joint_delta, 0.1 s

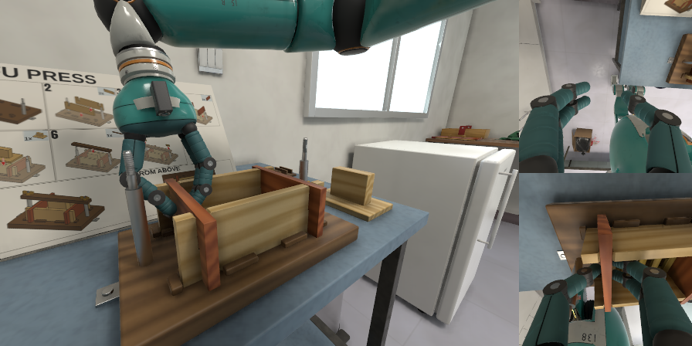R joints 106 53 -76 101 -73 95 -18, 428 -113 78, -27 -7 -96, 1 -100 7, 11, tips 0 -14 144, 12 14 146, -12 14 146. L joints 111 85 -51 120 -61 108 -22, 375 243 273, 0 0 -100, 0 -100 0, 44, tips 0 31 146, 12 -30 147, -12 -30 147. Torso joints 419. Base. Head -36 15. Camera 176 -55 179, 78 -57 -26, -59 -81 0

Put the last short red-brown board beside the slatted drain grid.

R500500500501500500500513t500493500i500507500m500507500 L500500500500500500500501t500500500i500500500m500500500 B500500500
